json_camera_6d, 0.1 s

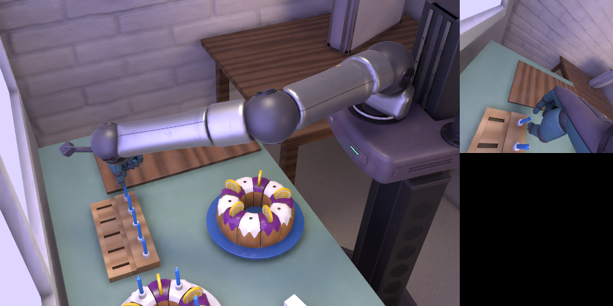R -270 61 1222, 0 76 65, -5 -65 76, 9, tips 15 29 125, 15 64 126, 6 43 74, -10 41 65, -22 39 59. Base. Camera 945, 0 -76 -65
{"arm": {"position": [-0.270, 0.061, 1.222], "rotation": [-0.999, 0.035, -0.036, -0.050, -0.652, 0.757], "gripper": 0.009, "thumb": [0.015, 0.029, 0.125], "index": [0.015, 0.064, 0.126], "middle": [0.006, 0.043, 0.074], "ring": [-0.010, 0.041, 0.065], "little": [-0.022, 0.039, 0.059]}, "base": [0.000, 0.000, 0.000]}

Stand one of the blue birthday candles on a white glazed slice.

{"arm": {"position": [-0.270, 0.064, 1.224], "rotation": [-0.999, 0.034, -0.036, -0.050, -0.651, 0.757], "gripper": 0.010, "thumb": [0.015, 0.029, 0.125], "index": [0.015, 0.064, 0.126], "middle": [0.006, 0.043, 0.074], "ring": [-0.010, 0.041, 0.065], "little": [-0.022, 0.039, 0.059]}, "base": [0.000, 0.000, 0.000]}
